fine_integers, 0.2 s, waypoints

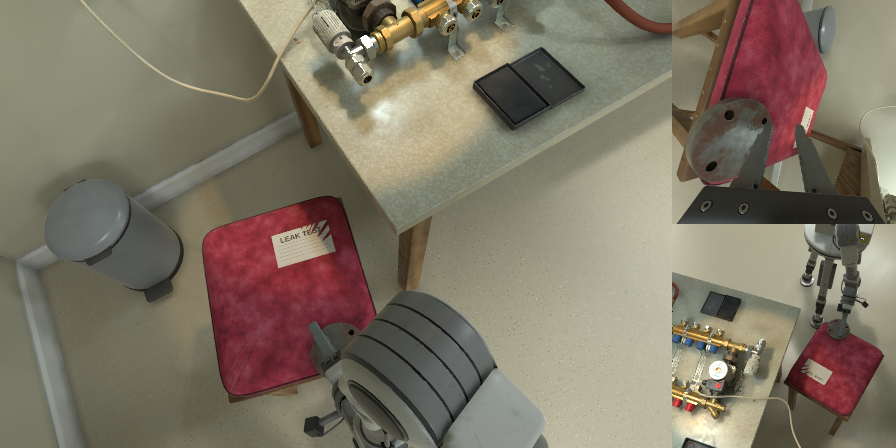R 509 162 569, 81 7 -59, 58 8 81, 32. Camera 340 107 1383, 39 -9 -92, -48 -87 -12
50913,16188,56875,15666,17518,8689,3195

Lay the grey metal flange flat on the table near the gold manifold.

47807,16777,56875,15224,15495,9119,3195
